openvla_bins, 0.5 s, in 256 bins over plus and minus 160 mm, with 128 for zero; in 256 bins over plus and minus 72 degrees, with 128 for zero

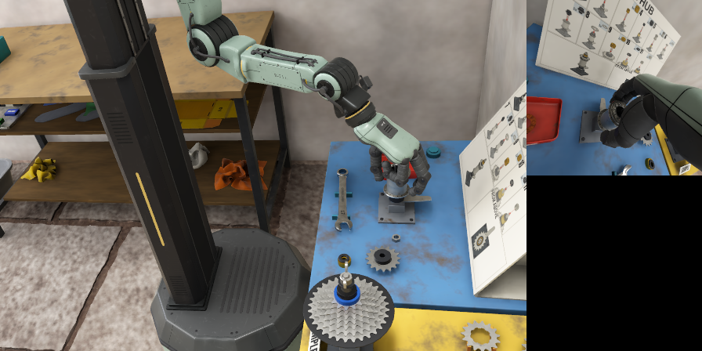R 288 9 1170, 15 77 62, 79 28 -54, 63, tips 19 15 149, 31 97 150, 8 97 150, -13 49 79. Base. Camera 1679, -14 -77 -62

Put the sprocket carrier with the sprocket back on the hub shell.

127 121 123 128 128 128 139 128 128 128 128 128 128 128 128 128 128 128 128 128 128 128
